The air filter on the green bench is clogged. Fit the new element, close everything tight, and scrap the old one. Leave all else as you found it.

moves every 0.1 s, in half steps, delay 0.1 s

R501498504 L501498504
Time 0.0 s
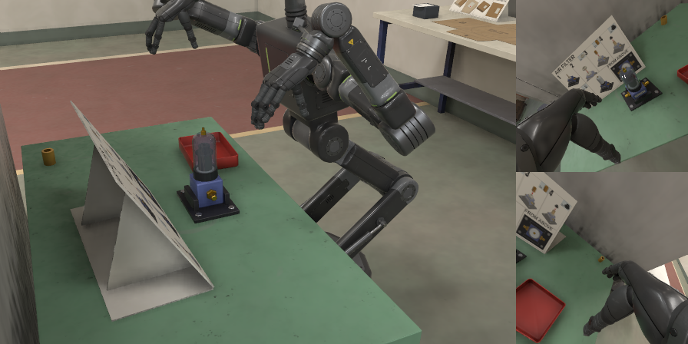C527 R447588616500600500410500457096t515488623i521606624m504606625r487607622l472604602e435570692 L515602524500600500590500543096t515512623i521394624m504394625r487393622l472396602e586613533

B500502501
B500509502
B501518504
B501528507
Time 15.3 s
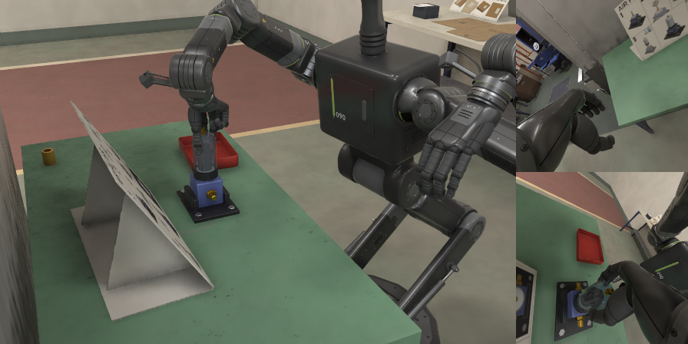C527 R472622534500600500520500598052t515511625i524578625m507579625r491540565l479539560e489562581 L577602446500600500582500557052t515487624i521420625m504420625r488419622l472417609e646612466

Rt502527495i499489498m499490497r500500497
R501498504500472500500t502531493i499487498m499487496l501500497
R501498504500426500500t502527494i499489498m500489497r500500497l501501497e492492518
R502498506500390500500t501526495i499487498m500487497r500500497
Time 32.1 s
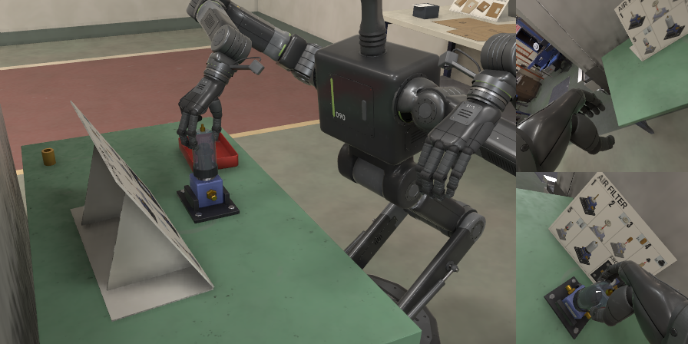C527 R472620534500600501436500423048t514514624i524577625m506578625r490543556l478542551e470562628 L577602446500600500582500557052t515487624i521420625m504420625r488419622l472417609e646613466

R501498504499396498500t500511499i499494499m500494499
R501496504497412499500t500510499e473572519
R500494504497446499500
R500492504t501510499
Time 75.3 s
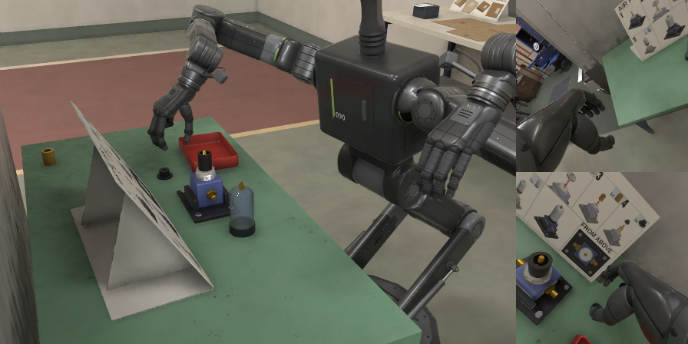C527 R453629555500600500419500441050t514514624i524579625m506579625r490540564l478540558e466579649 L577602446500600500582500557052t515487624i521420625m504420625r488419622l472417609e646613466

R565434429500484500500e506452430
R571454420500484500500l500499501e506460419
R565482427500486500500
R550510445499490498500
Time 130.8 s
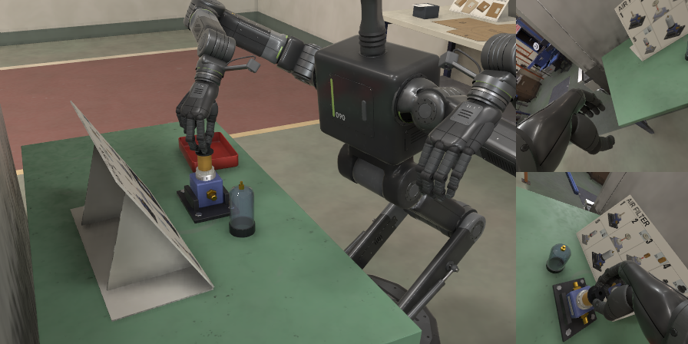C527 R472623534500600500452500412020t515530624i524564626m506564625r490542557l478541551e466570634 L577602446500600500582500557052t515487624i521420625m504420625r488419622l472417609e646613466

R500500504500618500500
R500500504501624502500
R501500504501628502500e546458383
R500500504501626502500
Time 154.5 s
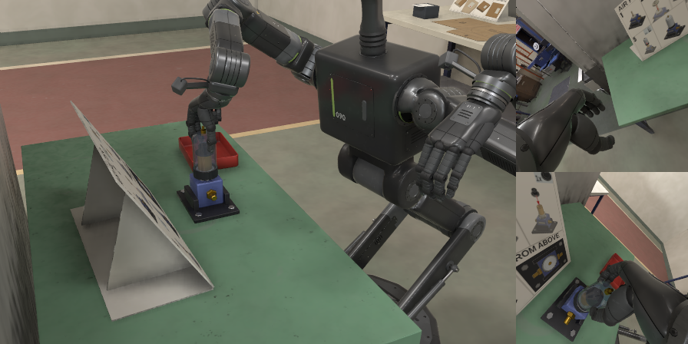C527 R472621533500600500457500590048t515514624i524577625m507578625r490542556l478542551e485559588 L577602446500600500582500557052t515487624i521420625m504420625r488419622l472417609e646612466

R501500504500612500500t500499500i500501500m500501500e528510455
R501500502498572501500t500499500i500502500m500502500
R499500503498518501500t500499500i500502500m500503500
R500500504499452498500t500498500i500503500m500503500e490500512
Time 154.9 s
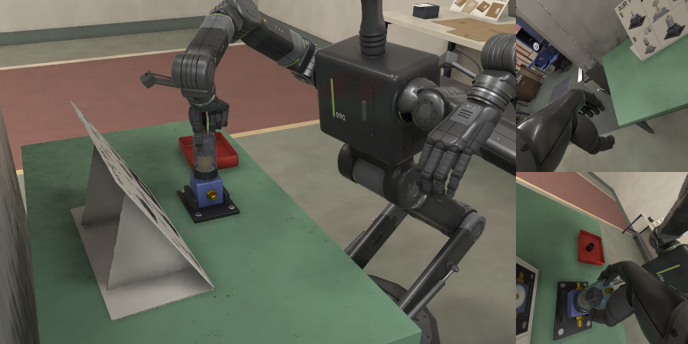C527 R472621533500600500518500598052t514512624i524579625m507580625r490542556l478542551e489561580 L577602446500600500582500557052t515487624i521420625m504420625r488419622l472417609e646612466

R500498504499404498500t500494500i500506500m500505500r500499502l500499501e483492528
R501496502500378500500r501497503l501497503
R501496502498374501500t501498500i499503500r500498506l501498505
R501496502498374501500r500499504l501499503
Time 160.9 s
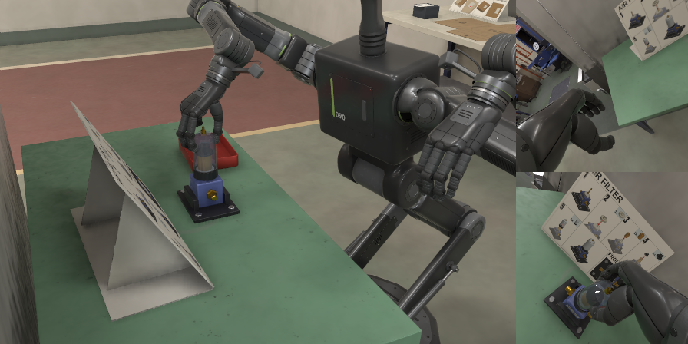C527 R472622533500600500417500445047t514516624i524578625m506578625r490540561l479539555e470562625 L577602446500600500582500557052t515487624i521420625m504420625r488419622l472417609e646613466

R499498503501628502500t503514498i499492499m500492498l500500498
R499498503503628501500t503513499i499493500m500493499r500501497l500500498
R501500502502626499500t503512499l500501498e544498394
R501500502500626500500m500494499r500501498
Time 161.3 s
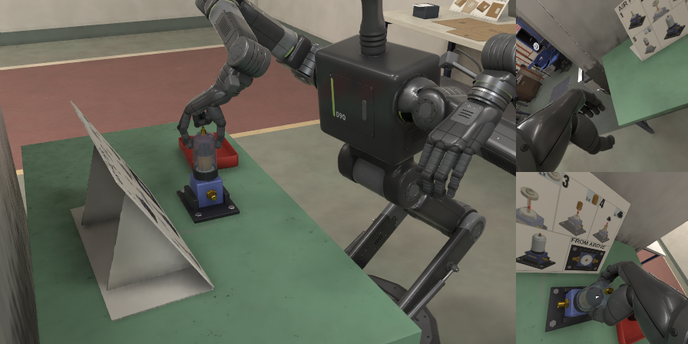C527 R472622533500600500403500525048t515514624i524577626m506577625r490540558l479540553e479555605 L577602446500600500582500557052t515487624i521420625m504420625r488419622l472417609e646613466

R501500502500626500500t502512499i499494499r500501498l500501499
R501500502502626499500t502511499i499495499m500495499l500501499
R501500502502626499500t502508499i499496499m500496499e517536438
R501500502500626500500t501503500i500499500m500499500r500500501e526522443
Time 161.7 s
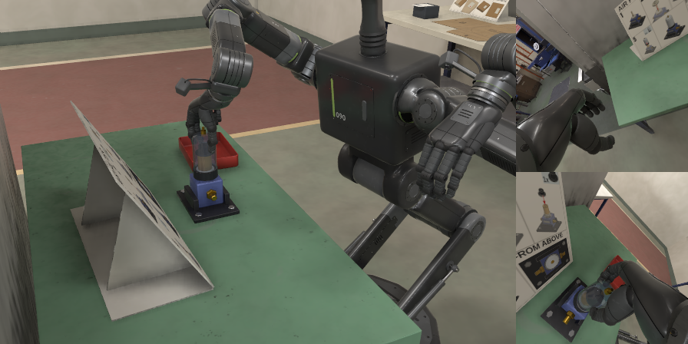C527 R472622533500600500453500588048t515514625i524578626m507578625r490541556l478542551e484559589 L577602446500600500582500557052t515487624i521420625m504420625r488419622l472417609e646612466

R501500502500620500500t500499500i500501500m500501500l500499501e533508456
R499498503500582500500t500498500i500502500m500502500
R499498503499534498500t500498500i500502500m500502500
R500500504499466498500t500498500i500503500m500503500e493500509
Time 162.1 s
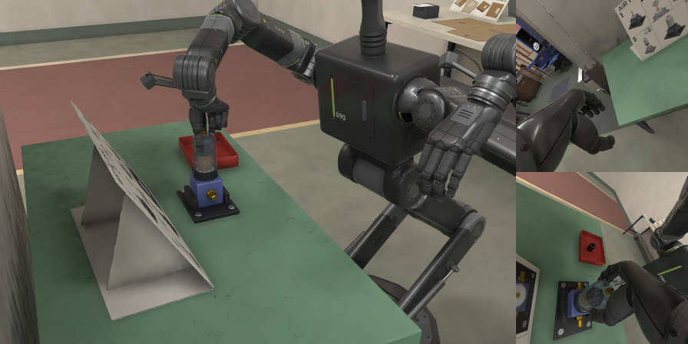C527 R472622533500600501517499599052t514512624i524579626m507580625r490541557l478541552e489562580 L577602446500600500582500557052t515487624i521420625m504420625r488419622l472417609e646612466

R501498504497412499500t500495500i500507500m500505500r500499502l501500501e483492523
R503496501498382501500t501496500i500506500m500505500r500500503l501499504
R501496502498374501500i500503500r500499503l500499503
R501498502500374500500t501500500
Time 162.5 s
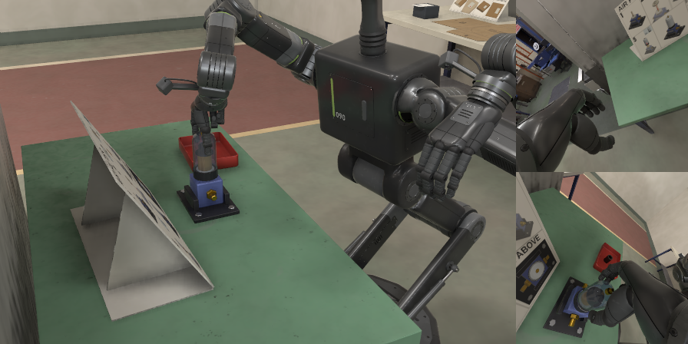C527 R472622533500600500462500593062t515508625i524586626m507585625r490541560l479540554e486560585 L577602446500600500582500557052t515487624i521420625m504420625r488419622l472417609e646612466

R501498502500374500500r500500502l501499503
R501498502500374500500r500500502
R500496504500374500500
R500498504500376500500r500500502l500500502
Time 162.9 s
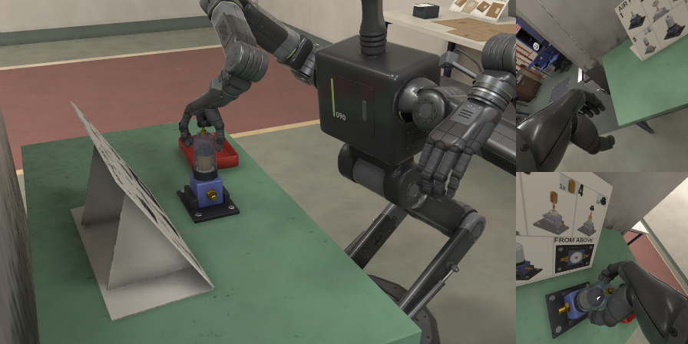C527 R472622533500600500406500533062t515508624i524585626m507585625r490540562l479539557e482555598 L577602446500600500582500557052t515487624i521420625m504420625r488419622l472417609e646612466

R501498504498376501500r500500502
R501498504498376501500
R501498504500376500500t500503500i500498500m500497500r500500502l500500501
R499498503500380500500t500505500i500495500m500495500e463554595
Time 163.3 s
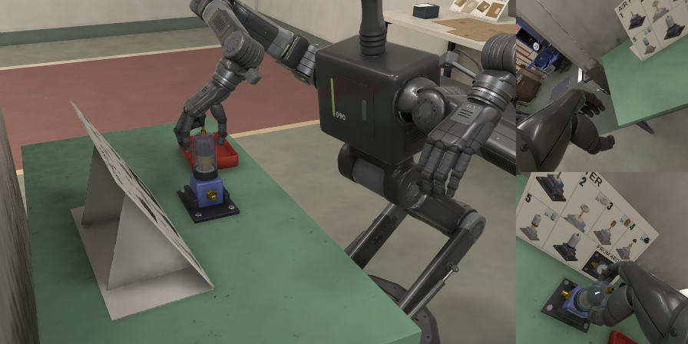C527 R472622533500600500412500452062t515508625i524585626m507585625r490540565l479539559e473558618 L577602446500600500582500557052t515487624i521420625m504420625r488419622l472417609e646613466

R499500503499388498500m500495500
R498498501497420499500t500504500i500495500m500495500
R496500501497460499500t500504500i500495500m500495500
R499498503t500504500m500500499
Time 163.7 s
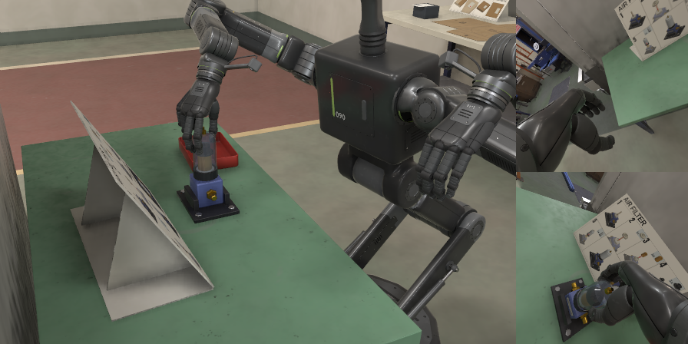C527 R472622533499600500459500409052t515513625i524580626m506580626r490540566l479539560e467568633 L577602446500600500582500557052t515487624i521420625m504420625r488419622l472417609e646613466

Rt500507499i499497499m500497499
Rt500520497i499492499m500491498r500500497l500501498
Rt502529494i498486498m499486497l501500497
Rt501525495i499487498m499488497l501500497
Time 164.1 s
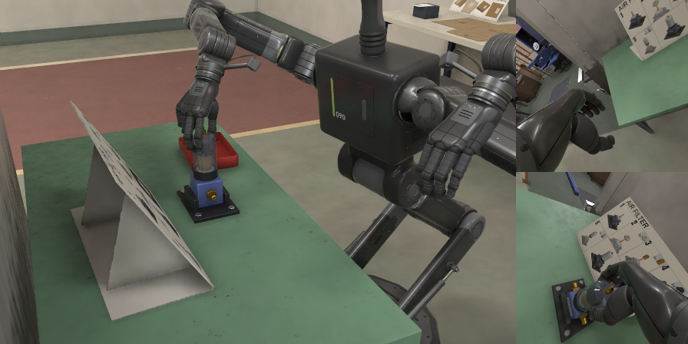C527 R472622533499600500460500408049t515515624i524579625m506579625r490540565l479539559e467569634 L577602446500600500582500557052t515487624i521420625m504420625r488419622l472417609e646613466

R501500502500528500500i499487498m500487497r500500497l501501497
R501500502502568499500t501520496i499489498m500489498l501500497
R501500502502602499500t501517497i499491499m500491498r499500497l500500498e531438433
R501500502500616500500t501515498r499500497l500500498
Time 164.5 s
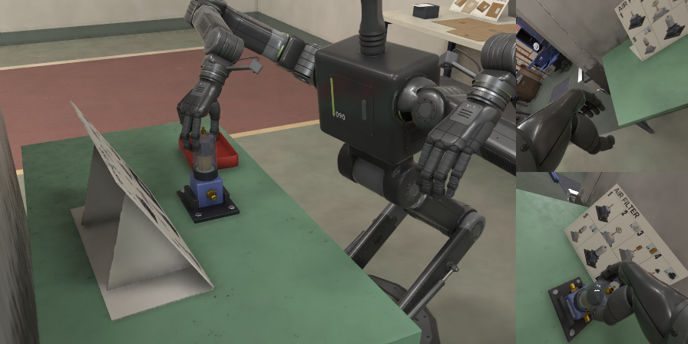C527 R472622533500600500437500422048t515515624i524578625m506578625r491540561l480540555e468567631 L577602446500600500582500557052t515487624i521420625m504420625r488419622l472417609e646613466

R499500503500624500500t501514498i499492499m500492499l500500498
R499500503500626500500i499493499r500501497l500501498
R500500504500628500500t502513498m500493499l500501498e549472386
R501500504503626501500i499494499
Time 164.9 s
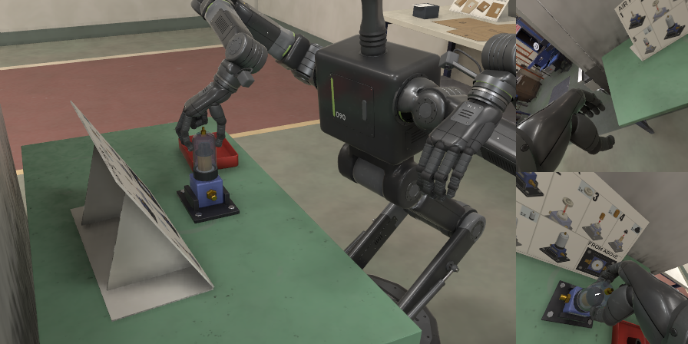C527 R472622533500600499400500492048t514514624i524578625m506578625r490541558l479540552e475557613 L577602446500600500582500557052t515487624i521420625m504420625r488419622l472417609e646613466

R501500504502626499500m500494499r500501499l500501499
R501500502502626499500
R501500502500624500500r500502499e528526419
R501500502500624500500
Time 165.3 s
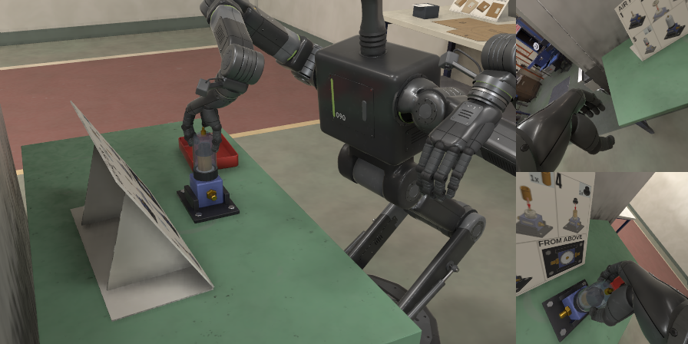C527 R472622533500600500427500569048t515514624i524578625m506578625r490542556l478541551e483557594 L577602446500600500582500557052t515487624i521420625m504420625r488419622l472417609e646612466

R501500502500624500500t501508500i499496500m500496500r500501500e520530444
R500500504500624500500t500501500i500499500m500499500r500499500e525518448
R499498503500606500500t500499500i500501500m500501500e530504461
R501498502498564501500t500499500i500502500m500502500r500499500
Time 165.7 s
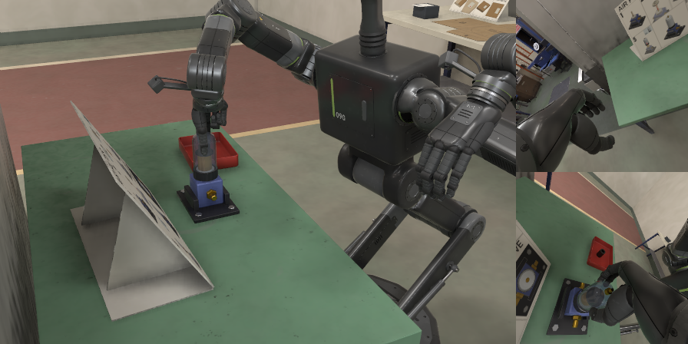C527 R472622533500600501491499600050t515513625i524578625m506578625r490542556l478541551e487562583 L577602446500600500582500557052t515487624i521420625m504420625r488419622l472417609e646612466

R501500502498504501500t501498500i500503500m500502500
R501500504499440498500t501497500i500503500m500502500e484502519
R500498504500396500500t500495500i500505500m500505500r500500503l500499501
R499496503500378500500t500497500r500499504l501498505
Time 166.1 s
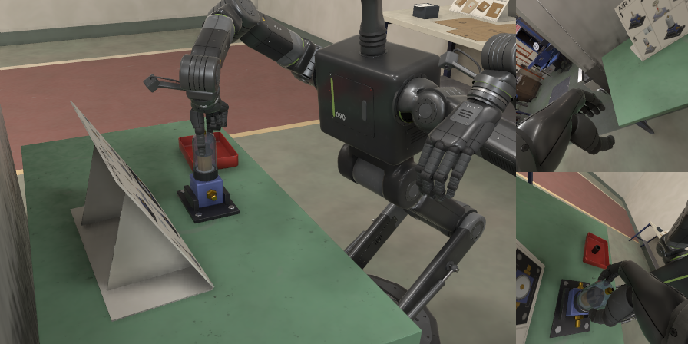C527 R472622533500600500504500600055t515511624i524581625m506581625r490542556l478541551e489561581 L577602446500600500582500557052t515487624i521420625m504420625r488419622l472417609e646612466

R501496502498374501500r500499507l500499504
R503496501500374500500l500499503
R501498504500374500500r500500504l500500502
R500498504500374500500e460494587
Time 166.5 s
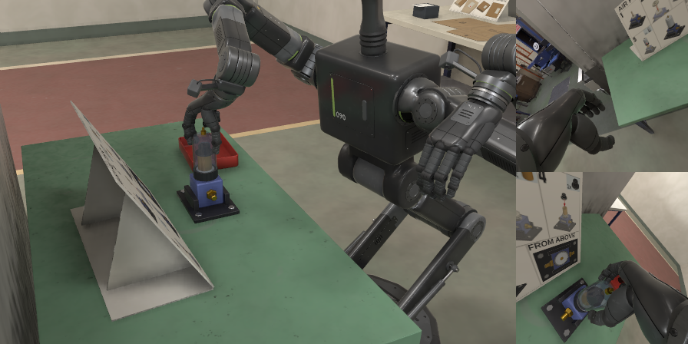C527 R472622533500600500422500563062t515508624i524585625m506585625r490540563l478540556e485556591 L577602446500600500582500557052t515487624i521420625m504420625r488419622l472417609e646612466

R500498504500374500500r500500502l501500502
R501498502498374501500
R501498502498374501500l500500502
R501498504499376498500l500500502e455540608
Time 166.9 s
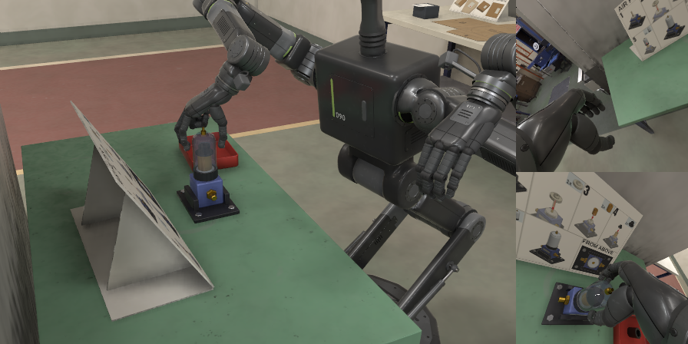C527 R472622533500600500401500484062t515508624i524585625m506585625r490540565l479539558e477556610 L577602446500600500582500557052t515487624i521420625m504420625r488419622l472417609e646612466

R500498504499378498500t500505500i500495500m500495500
R499498503499382498500t500511500i500489500m500489500
R499500503498398501500t500512500i500489500m500489500
R498498501498436501500t500507500i499497500m500497499l500500499
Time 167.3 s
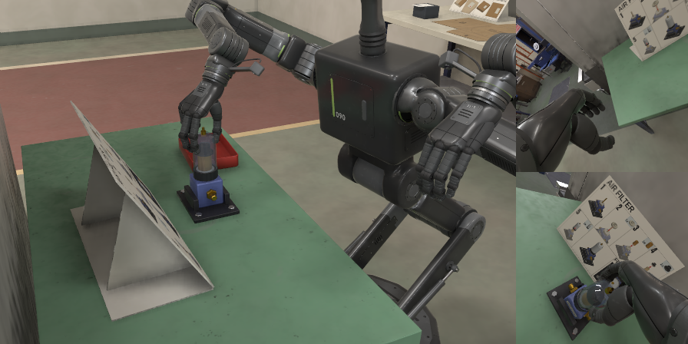C527 R472622533500600501443500418050t515514625i524579625m506579626r490540566l479539559e469565629 L577602446500600500582500557052t515487624i521420625m504420625r488419622l472417609e646613466

R501500502497472499500t501517497i499493499m500494497r500500497l500500498
Rt502530493i498487498m500488496l501500497
R499498503499500498500t502531492i499486497m500487496
R499498503t502534491i498482497m500483496r500500497l501501498
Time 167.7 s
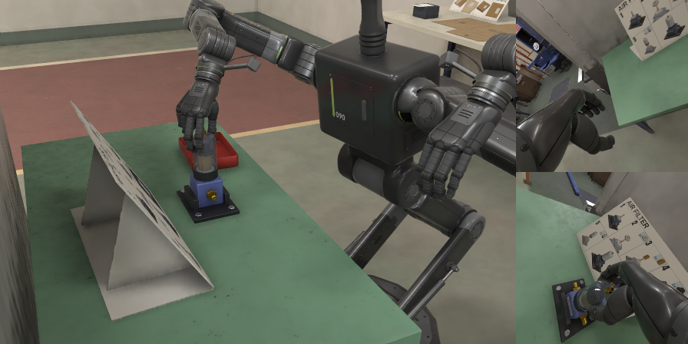C527 R472622533499600500461499408048t515516624i524579625m506578625r491540563l479539557e466570634 L577602446500600500582500557052t515487624i521420625m504420625r488419622l472417609e646613466

Rt502533491l500500498e504492499
R501498502500526500500r499500497l500500498
R501500502500564500500r499500497l500500498
R501500502500596500500t502531492i498484497m500485496l500501498
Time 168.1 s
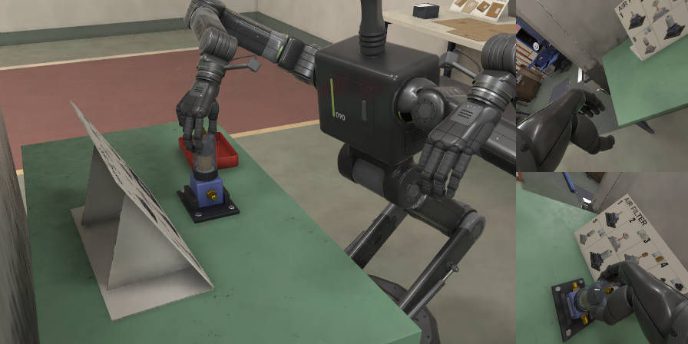C527 R472622533500600500452500413047t515516624i524578626m506578625r490540560l479540555e467569633 L577602446500600500582500557052t515487624i521420625m504420625r488419622l472417609e646613466

R499500503500612500500t503529493i498485497r500501497l500501498e535440417
R499500503500618500500t503528493m499486496l500501498
R499500503500620500500t504527494i498486498l500501498
R499500503500620500500t504526494i498487498m499487497r500501499
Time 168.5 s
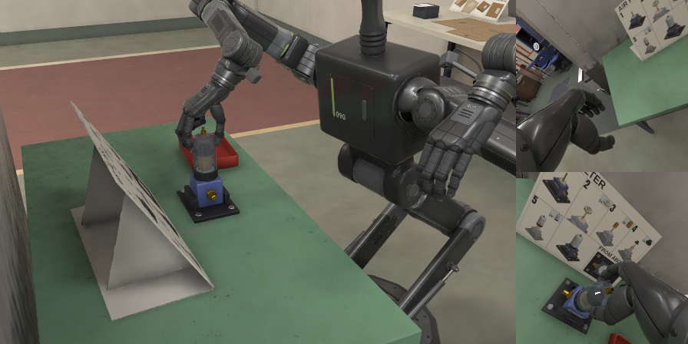C527 R472622533500600500406500467047t514516624i524578625m506578625r490541557l478541552e473559619 L577602446500600500582500557052t515487624i521420625m504420625r488419622l472417609e646613466

R500500504502620499500e546484393
R500500504502620499500t503526494r500502499
R500500504502620499500
R499500503502606499500t502528494
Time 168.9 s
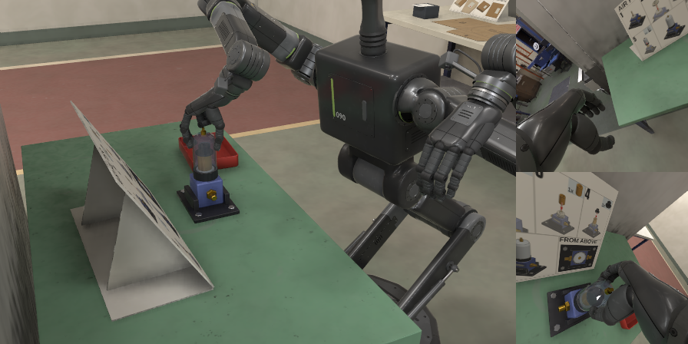C527 R472622533500600500410500544047t515515625i524578625m505578625r490542556l478542551e481555600 L577602446500600500582500557052t515487624i521420625m504420625r488419622l472417609e646612466

R501498504502580499500
R501498504500554500500
R501498504500544500500
R501498504500542500500
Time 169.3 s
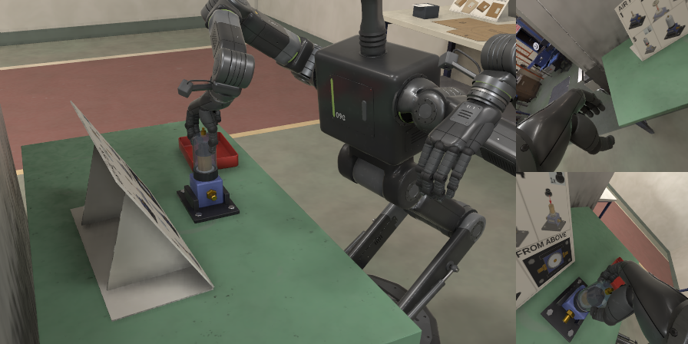C527 R472622533500600500443500582047t514515624i524578625m506578625r490543556l478542551e484559589 L577602446500600500582500557052t515487624i521420625m504420625r488419622l472417609e646612466

R501500504500542500500
R501498504500534500500e508508480
R501498504500520500500t507527494m500487497
hold
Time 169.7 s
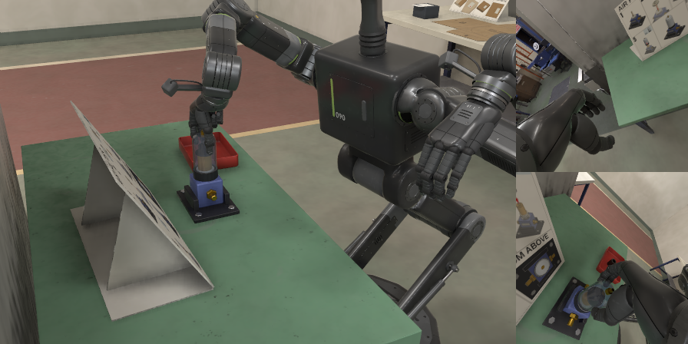C527 R472622533500600500465500594047t511516624i524577625m506578625r490543556l478542551e485561586 L577602446500600500582500557052t515487624i521420625m504420625r488419622l472417609e646613466

hold
R502498506500518500500t509526495i498488498
R501498504500534500500
R501498504500544500500e511506483
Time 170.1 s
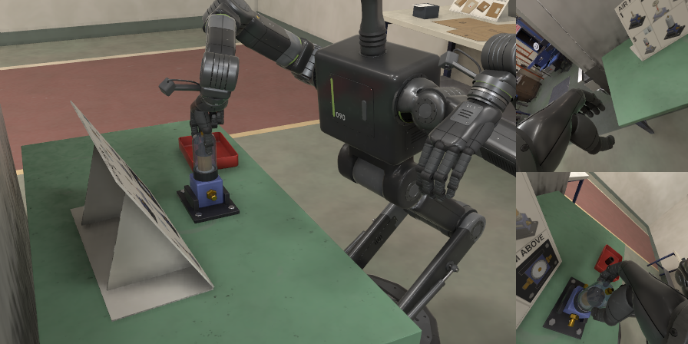C527 R472622533500600501472499596047t512515624i525577625m507578625r490543556l478542551e485561585 L577602446500600500582500557052t515487624i521420625m504420625r488419622l472417609e646613466

R501498504497542499500t510525495m499488497e515498482
R501498504498530501500
Rt513525495
Rt515525495i497489498
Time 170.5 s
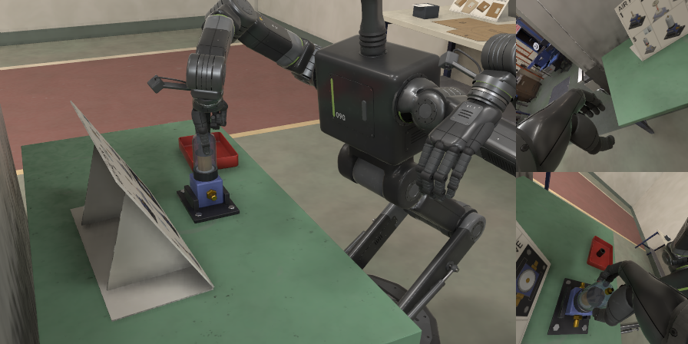C527 R472622533500600500493500600047t509516624i525577625m507578625r490543556l478542551e487562583 L577602446500600500582500557052t515487624i521420625m504420625r488419622l472417609e646613466

hold
Rt516524495
Rt509512499i498494499m499494499
Rt499500500i500499500m500499500
R499496503t500499500i500501500m500501500
Rt500499500i500502500m500502500
Rt501499500i500503500m500502500
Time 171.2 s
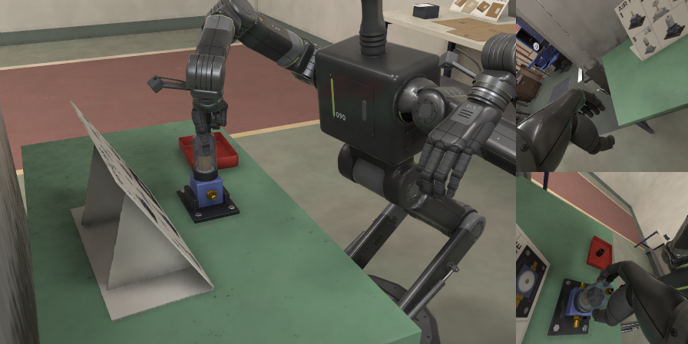C527 R472622533500600500494500600049t508514624i526578626m506579626r490543556l478542551e487562582 L577602446500600500582500557052t515487624i521420625m504420625r488419622l472417609e646612466

Rt501498500i500503500m500503500
R501484504500492500500t503492500i499507500m500508500r500499504l500499503e510488498
R501460504500474500500t504488500i499512500m500512500e521470505
R501430504500452500500t504485500i499515500m500516500r500498507l501498506e530450517
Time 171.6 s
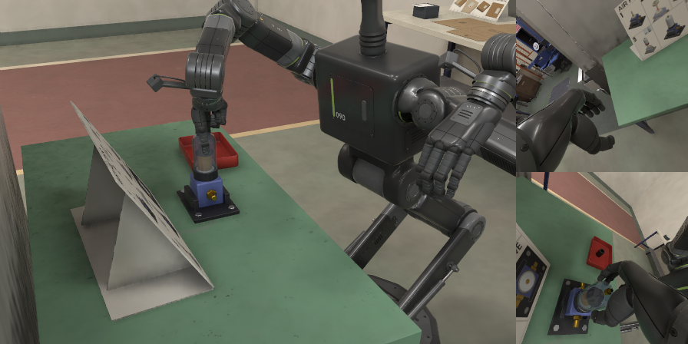C527 R472621533500600500491500600060t510509624i525584626m506585626r490542558l478541552e487561582 L577602446500600500582500557052t515487624i521420625m504420625r488419622l472417609e646612466

R500404506500434500500t503487500i499512500m500513500e531440531
R495402527500422500500t502492500i499508500m500507499r500501503l500500503e517434562
R485424563500416500500r500500502l500500502e494436605
R474454595500416500500t501500500r500500502l500500502e474448642
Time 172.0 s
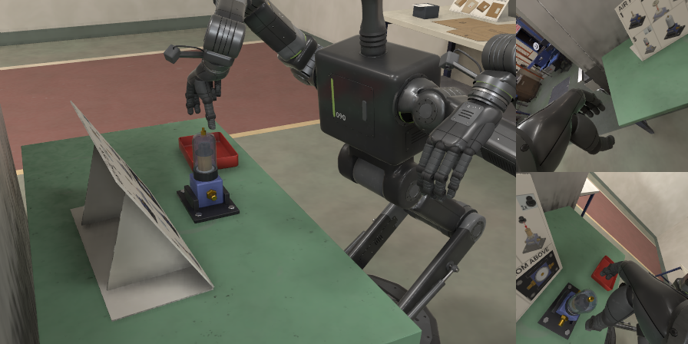C527 R472604536500600500449500586090t514494624i524599626m506599625r490542563l478540557e492550589 L577602446500600500582500557052t515487624i521420625m504420625r488419622l472417609e646613466

R467476613500416500500e464468663
R468488614500416500500r500499501e464490673
R470492616500416500500r500499501e467512681
R475492605500424500500e475530667
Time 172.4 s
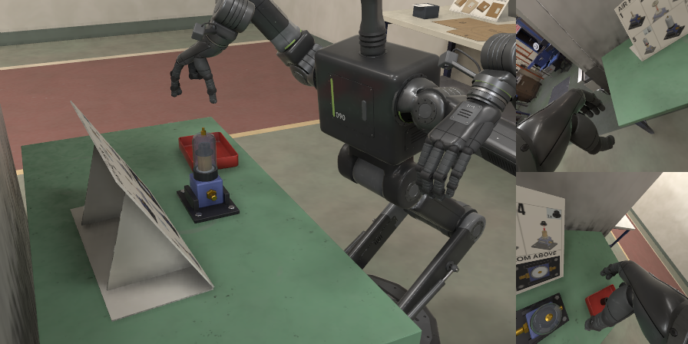C527 R465600556500600500411500546090t515495624i524600626m506599625r490541565l478539559e486543619 L577602446500600500582500557052t515487624i521420625m504420625r488419622l472417609e646612466

R479492587500438500500e484540640
R486496559502458499500e492534593
R491498529
hold
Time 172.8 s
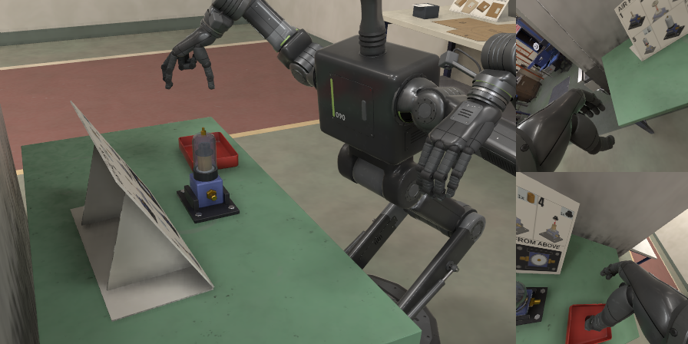C527 R461599571500600500400500510090t515495624i524600626m506599625r490540566l478539559e482550647 L577601447500600500582500557052t515487624i521420625m504420625r488419622l472417609e646613466

R498498501500500500500
hold
hold
hold
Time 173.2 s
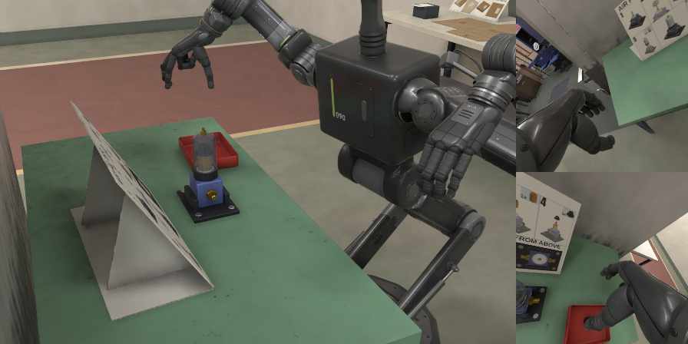C527 R461599571500600500400500509090t515495624i524600626m506599625r490540566l478539559e482551649 L577602446500600500582500557052t515487624i521420625m504420625r488419622l472417609e646613466

hold
hold
hold
hold
